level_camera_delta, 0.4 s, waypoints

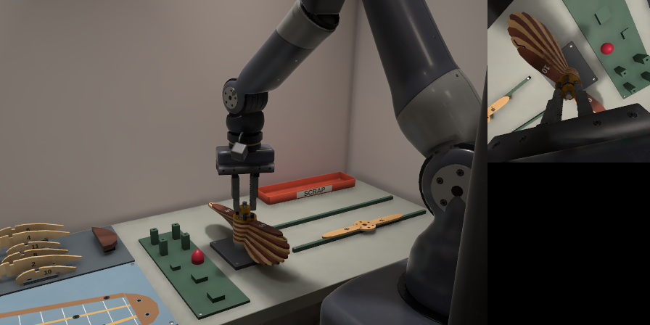R 1 368 877, -1 100 0, -99 -1 -17, 23. Base. Camera 476, 0 30 95, 100 0 0

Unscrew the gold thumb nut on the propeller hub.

R501500500501398500496 B500500500
